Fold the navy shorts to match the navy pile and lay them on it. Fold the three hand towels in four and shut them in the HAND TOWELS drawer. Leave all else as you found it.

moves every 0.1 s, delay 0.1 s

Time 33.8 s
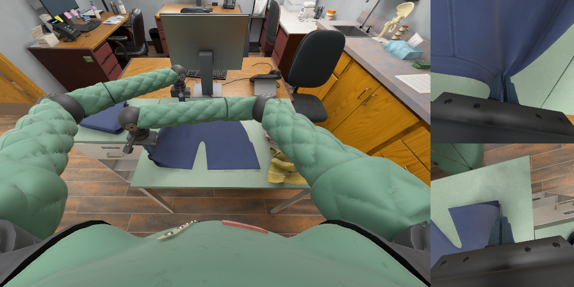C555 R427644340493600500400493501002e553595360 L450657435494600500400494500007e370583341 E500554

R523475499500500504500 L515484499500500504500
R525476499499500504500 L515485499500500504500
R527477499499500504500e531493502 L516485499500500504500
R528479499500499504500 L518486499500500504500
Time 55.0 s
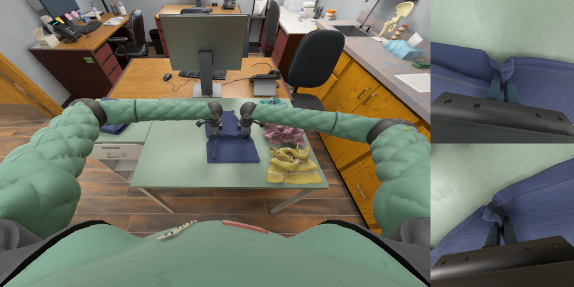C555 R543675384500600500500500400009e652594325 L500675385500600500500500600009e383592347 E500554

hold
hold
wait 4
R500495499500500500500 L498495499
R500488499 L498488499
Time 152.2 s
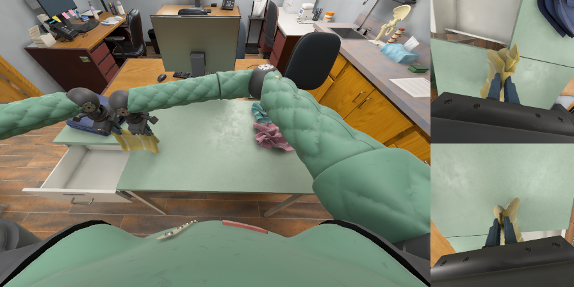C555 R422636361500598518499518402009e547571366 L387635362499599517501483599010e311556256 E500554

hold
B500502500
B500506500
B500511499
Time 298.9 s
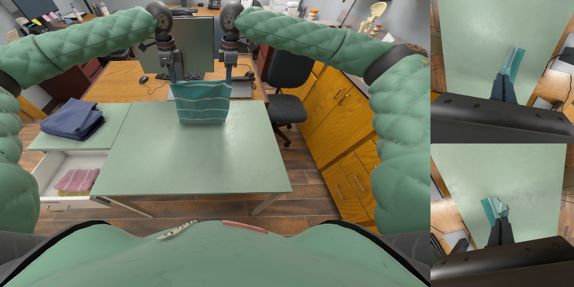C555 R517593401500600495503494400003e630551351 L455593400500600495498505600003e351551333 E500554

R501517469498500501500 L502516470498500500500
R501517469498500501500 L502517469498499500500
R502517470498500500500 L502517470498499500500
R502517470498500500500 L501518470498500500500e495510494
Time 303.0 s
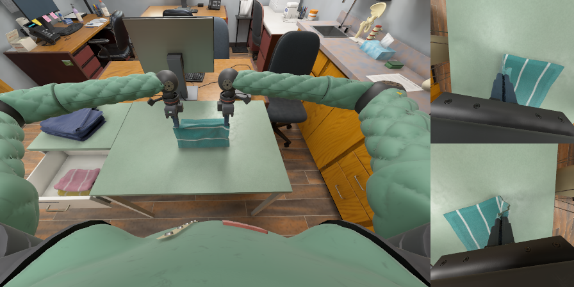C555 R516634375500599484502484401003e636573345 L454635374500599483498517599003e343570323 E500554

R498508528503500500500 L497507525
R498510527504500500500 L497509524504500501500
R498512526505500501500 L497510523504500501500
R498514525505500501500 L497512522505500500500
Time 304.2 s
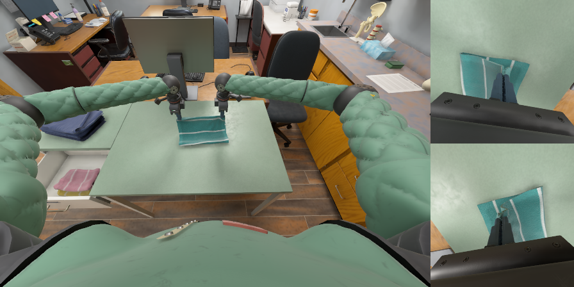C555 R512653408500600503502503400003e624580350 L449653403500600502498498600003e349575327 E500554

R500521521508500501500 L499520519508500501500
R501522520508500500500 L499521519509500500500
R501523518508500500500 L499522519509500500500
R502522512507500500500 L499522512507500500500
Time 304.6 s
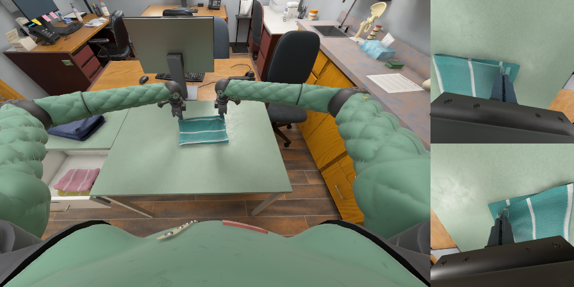C555 R512662417499599513502513401003e622583351 L449662411499599513498487599003e352580328 E500554

R502518505506500500500 L500518504505500501500
R502513498 L500514498
R502509494 L501509495
R502504495 L500503495501499500500
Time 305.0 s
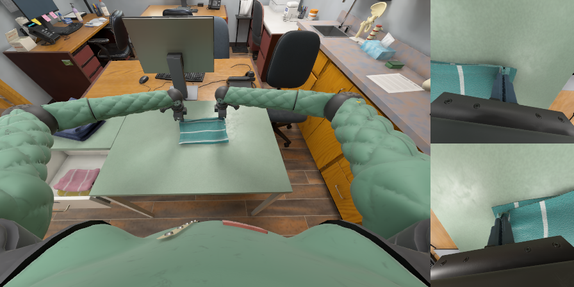C555 R512670420499598520502520402003e621587349 L449671414499598520498480598003e353584327 E500554

L500500497
hold
hold
R501493496499500500500 L501492496499500500500
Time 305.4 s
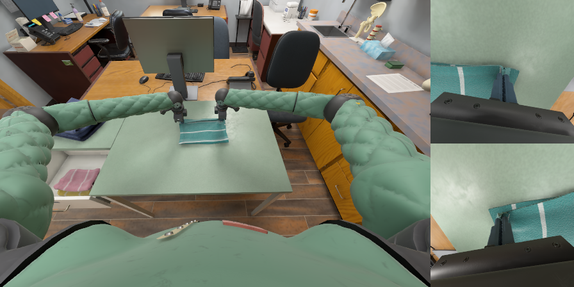C555 R512672420499598521502521402003e621588349 L448672414499598521497479598003e352585327 E500554

R502485492497500500500 L502485493497500500500
R502477487496501500500 L503476489495500501500e503491506
R502472483495501499500 L504471486495501501500e502488506
R502470479494500499500 L504468483494501500500e500488504
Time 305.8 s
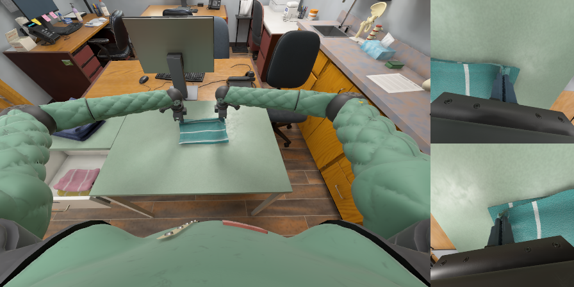C555 R512667417499598517502517402003e623586349 L449667411499599517498483599003e352582327 E500554

R501469477493500499500 L503469480493500500500e500491503
R502469475493500500500 L503468478493500500500e499490502
R502470474493500500500 L503470476493500500500e498490501
R503471472494500500500 L504470475494500500500e498490501
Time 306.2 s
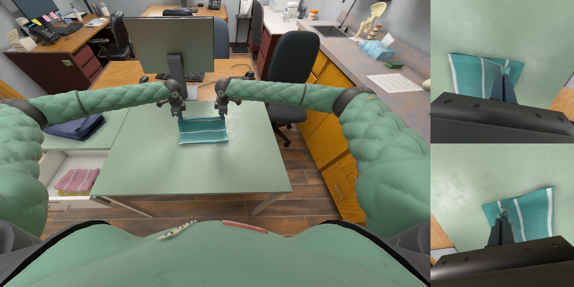C555 R513655408500600508502508400003e626581349 L450655404499600508498492600003e349577327 E500554

R503472470494500500500 L504472473494500500500
R504475469494500500500e506491499 L503475472494500500500
R503478468494500500500 L502478471494500500500
R503481467494500500500 L503481469494500500500
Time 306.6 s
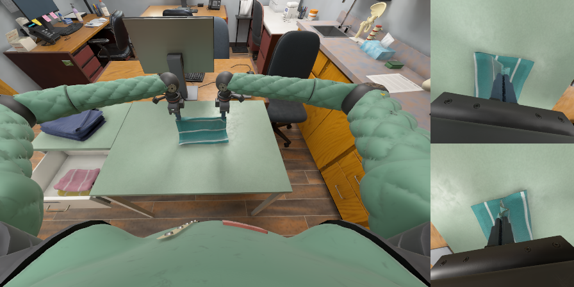C555 R514644396500600500502500400003e630576348 L451644394500600500498500600003e346572325 E500554

R503484465494500500500 L503484467494500500500
R503486464495500500500 L503486466494500500500
R503488463495500500500 L503488465495500500500e497497497
R503490464495500500500 L503490465495500500500
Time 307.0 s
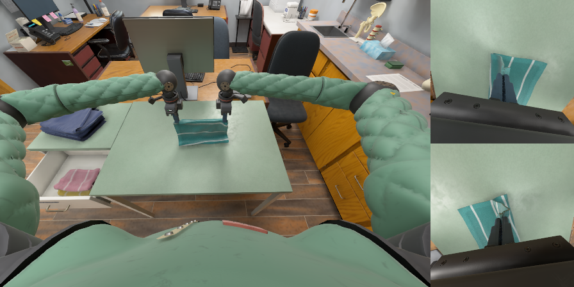C555 R515637383500600493502493400003e634575346 L452637381500600493498507600003e343571322 E500554

R503493469496500500500 L502492470496500500500
R502495476497500500500e502499499 L502495476497500500500
R502497483498500500500e500499500 L502497483498500501500
R501498491 L501498491
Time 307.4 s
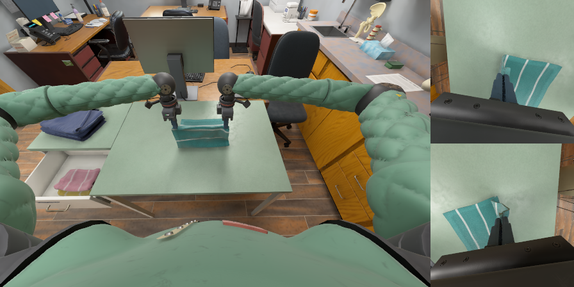C555 R515634370500599487502487401003e637574345 L453634369500599487498513599003e340569320 E500554

R501499496499500500500 L501498497499500500500
hold
hold
hold
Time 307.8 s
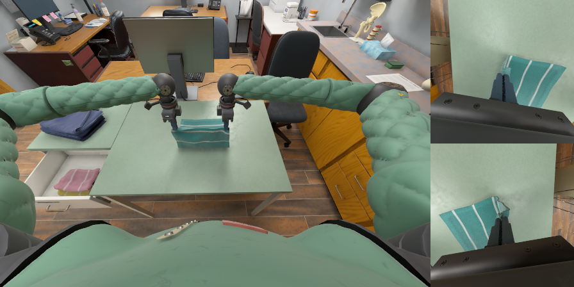C555 R515634368500599486502486401003e637574344 L453634367500599486498514599003e340569319 E500554

R501500504 L501500504
R501502511501500500500 L501502511501500500500
R501505518502500500500 L501505518
R501508523502500500500 L500508522502500500500
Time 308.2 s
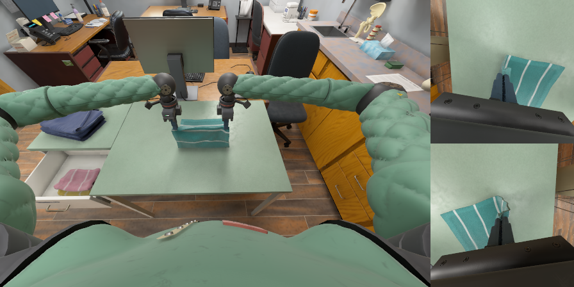C555 R515635370500599487502487401003e637574345 L453635369500599487498513599003e341570320 E500554

R500510526502500500500 L500510525503499500500
R500511527503499500500 L500511527504499500500e511504511
R500512526504499500500 L500511526504500500500
R500513526505500500500 L499512526504500501500
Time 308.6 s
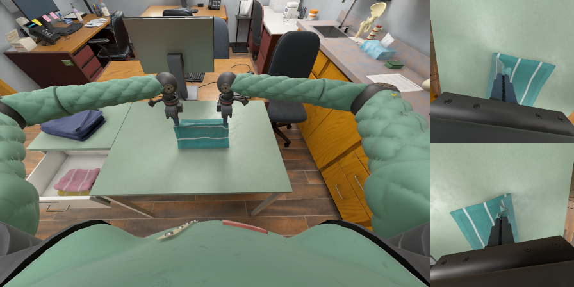C555 R515639381501599489502489401003e634575346 L453639379501599490498510599003e343571322 E500554

R499515526505500500500 L499515525505500501500
R499516526505500501500e489506505 L499516525505500500500
R499518525505500501500 L499518524505500500500
R499517524506500500500 L499518523506500500500
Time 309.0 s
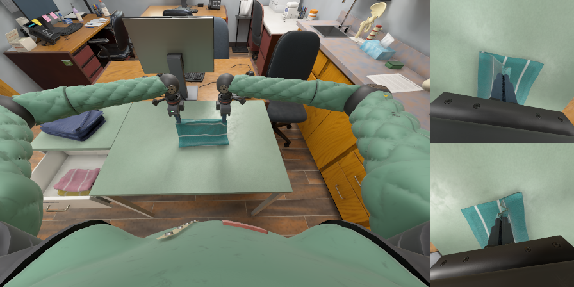C555 R514646392500600496502496400003e631578347 L452646390500600496498504600003e346573325 E500554

R500520523506500500500 L500519522507500500500
R501519523507500500500 L500519522507500500500
R501520522508500500500 L500520521508500501500
R500521521508500500500 L501521521508500501500e511511507
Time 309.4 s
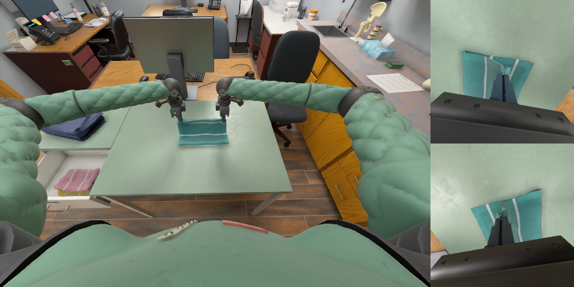C555 R514654402500600504502504400003e628581348 L451654400500600504498496600003e349577326 E500554

R500522521508500501500 L501522521509500500500e511510507
R501522521509500501500 L500522520509500500500
R501521515508500500500 L500520515508500500500
R501520508506500500500 L501518509506500501500
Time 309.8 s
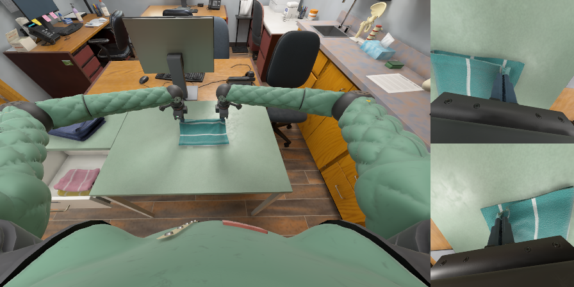C555 R514664412500599515502515401003e625585348 L451664409500599515498485599003e352581328 E500554

R501515503e493508501 L501515503
R501510500 L501511500
hold
R501501499501500500500 L500500499501500500500
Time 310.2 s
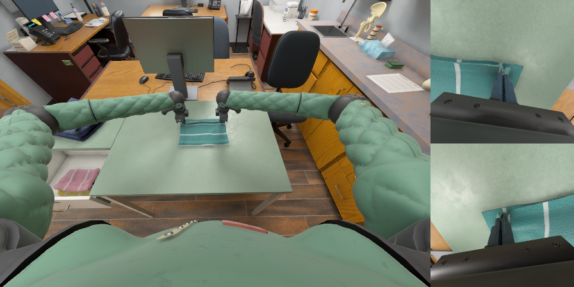C555 R514671414500598520503520402003e624588348 L451672412499598520498480598003e353585328 E500554

hold
hold
hold
R501499499500500500513 L501499499500500500514
hold
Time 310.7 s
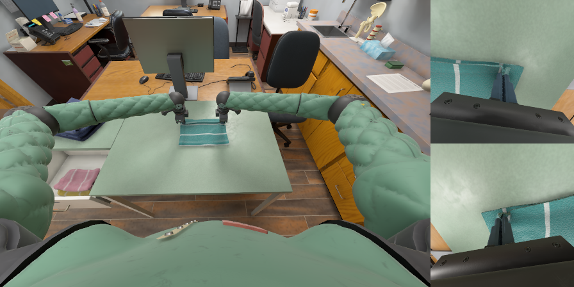C555 R514672414500598521503521402003e624588348 L451672412499598521498479598003e353585328 E500554

hold
hold
R500498499500500500517 L501498498500500500516
hold
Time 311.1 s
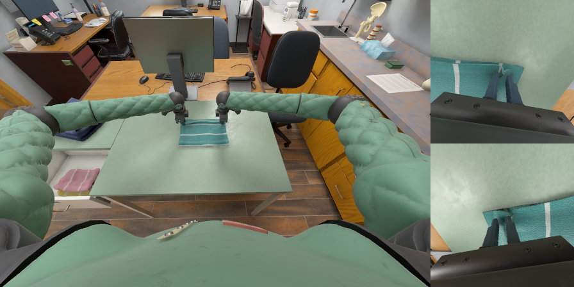C555 R514672414500598521503521402016e624588348 L451672412500598521498479598017e353585328 E500554

hold
hold
R501499499500500500513 L501498499500500500514
hold
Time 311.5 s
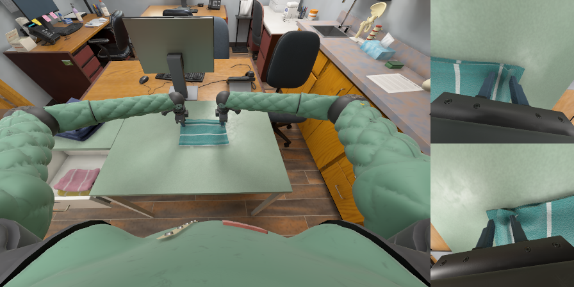C555 R514672414500598520503520402033e624588348 L451672412500598520498480598033e353585327 E500554

R501499499500500500509 L501498499500500500508
hold
hold
hold
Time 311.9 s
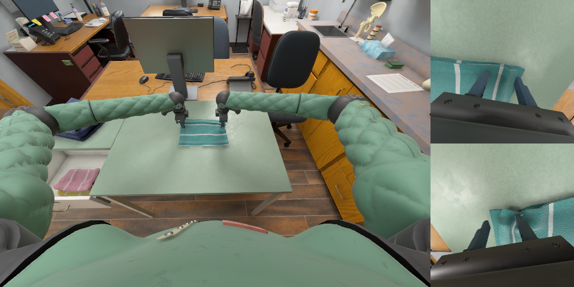C555 R514672414500598520503520402055e624588348 L451672412500598520498480598055e353585327 E500554

R501498501 L501496499
R501499504 L501494499500500500504
R501499507 L501490499
R501500509 L500488499500500501503
R501499510 L500487499
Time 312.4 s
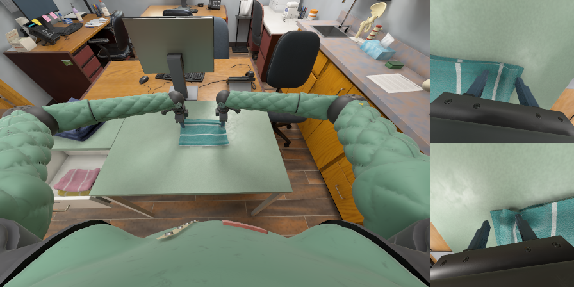C555 R514672416500598520503520402055e623588348 L451670412500598520498480598059e352584327 E500554

R502500510 L501486499
R502499510 L501486498
R502500510 L501486496500500500504
R502499509 L501488494
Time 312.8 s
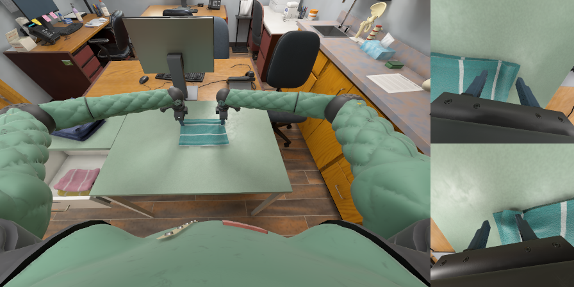C555 R514673421500598520503520402055e622588349 L451665411499598520498480598062e352582327 E500554

R501499507 L501489494
R501499505 L501492495
R501499503 L501494496
hold
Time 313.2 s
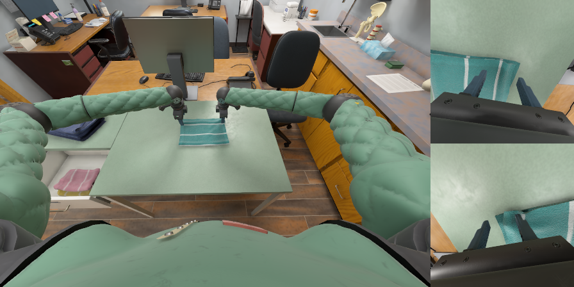C555 R514673424500598520503520402055e620588350 L451661410499598520498480598066e350581327 E500554

hold
hold
R500492499500499500500 L501495493500497499500
R500485499499497500504 L502491487499494499505e501499501
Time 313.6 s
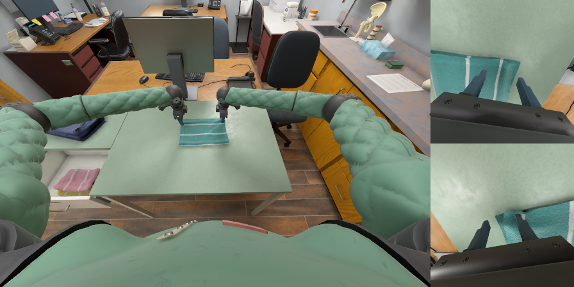C555 R514673425500598520503520402055e620588350 L451661409499598520498480598066e350581326 E500554

R500478499498495500500 L503488481497490498500e500497501
R500475499498494499507 L504487477496487498506
R500477499497491499500 L505489476496485498500
R499480500497488499503e493488507 L505491477496485498500
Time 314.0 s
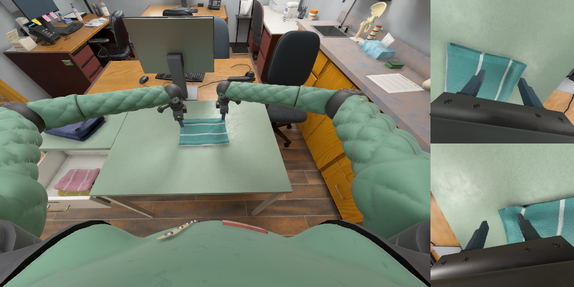C555 R514664425499598518511518402062e621584351 L452656401499599516482484597072e348579325 E500554

R497485500496486499500 L506494479496485498500
R495487499496484498503 L508495479496485498500
R493488498497483498500 L510496479497485499500
R491488498497483499500 L511496480497484499503
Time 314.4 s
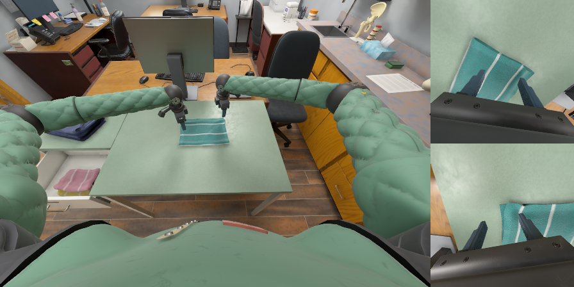C555 R512658425499599512532512406068e620579353 L455654393499599511460490591072e347580324 E500554

R491490498497483499500 L511497482497484499500
R491491499497483499505 L512497483496485499504
R490492499497484498500 L513497484496485499500
R488493499496484498503 L513497486497485499500
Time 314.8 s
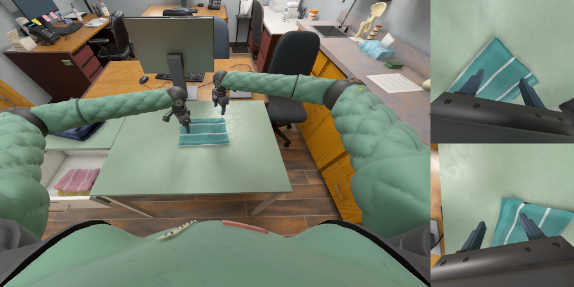C555 R508655425498600507554507416073e616577355 L459654385499600506441495580076e349583324 E500554

R488494498496483499500e479497509 L513498489497485499500
R489496498497483499500 L514498491497485499500
R489497498498483499500 L514498493498484499500
R488499497499482499500 L514499494499484499500e511506508
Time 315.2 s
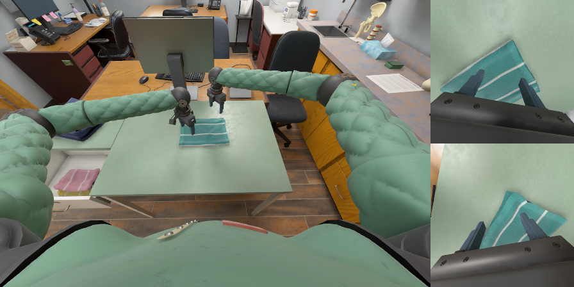C555 R503654424499600502573502431076e611574358 L465654381500600501424499565076e351586326 E500554

R488499497500482500500 L514500496499484499500
R487500497500483500500 L515501497500484500500
R487501497500483500500 L515503497500484500500
R486502496500483500500 L516504497500483500500
